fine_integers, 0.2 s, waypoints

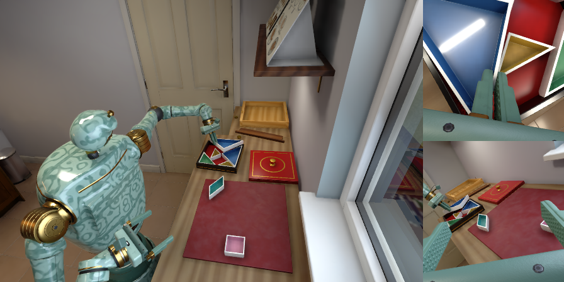R 398 -102 259, 40 91 -7, 89 -40 -20, 110. L 302 644 78, 37 -23 -90, -57 -82 -3, 4. Base. Camera 778 -472 903, -34 76 -56, 93 36 -7
39789,-10210,25852,-16211,-8398,-13219,11000,30239,64445,7808,28215,-9025,6555,448,0,0,0

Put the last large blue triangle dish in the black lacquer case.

39805,-10241,25847,-16209,-8396,-13225,11000,28722,65922,7733,27822,-10069,6492,16,16,2,-4
